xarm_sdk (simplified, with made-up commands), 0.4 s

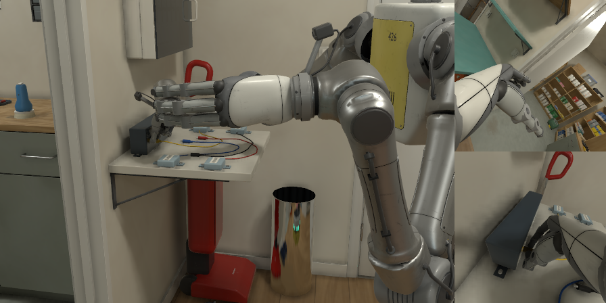R 684 -557 38, 35 -10 -93, -29 -96 0, 1, tips 18 39 122, 19 62 123, 7 49 67, -11 46 60. L 546 324 365, 70 -70 -9, -71 -71 2, 104, tips 9 10 133, 25 -112 135, 6 -113 135, -11 -113 131. Base. Camera 542 1024 489, -6 -95 -30, -100 7 -1
right.set_servo_cartesian([683.8, -557.4, 38.3, 180.0, -21.1, -16.9])
right.set_gripper_position(5)
right.move_thumb(17.7, 38.7, 122.2)
right.move_index(19.5, 61.7, 123.2)
right.move_middle(6.7, 49.2, 67.3)
right.move_ring(-10.8, 46.3, 60.1)
left.set_servo_cartesian([546.1, 324.1, 364.7, 167.8, -84.5, -32.8])
left.set_gripper_position(850)
left.move_thumb(8.8, 9.9, 133.1)
left.move_index(24.9, -112.5, 134.8)
left.move_middle(6.5, -112.5, 135.3)
left.move_ring(-11.4, -113.2, 131.3)
base.move(0.0, 0.0, 0.0)

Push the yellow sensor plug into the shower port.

right.set_servo_cartesian([686.5, -557.6, 37.9, 180.0, -21.2, -16.8])
right.set_gripper_position(30)
right.move_thumb(17.2, 36.1, 121.7)
right.move_index(20.6, 64.7, 122.4)
right.move_middle(6.8, 48.7, 67.5)
right.move_ring(-10.8, 46.0, 60.4)
left.set_servo_cartesian([546.3, 324.0, 364.6, 168.0, -84.5, -32.9])
